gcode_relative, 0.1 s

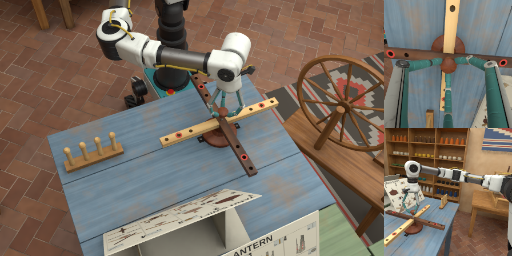R 615 -117 135, 0 0 -100, 88 -48 0, 30, tips 0 -20 198, 19 12 198, -19 12 198. Base. Camera 1230 -629 1187, -47 30 -83, 47 88 5

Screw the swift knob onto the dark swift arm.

G91 G1 X-0.3 Y0.6 Z-1.3 A0.0 B0.0 C0.0 S16.0
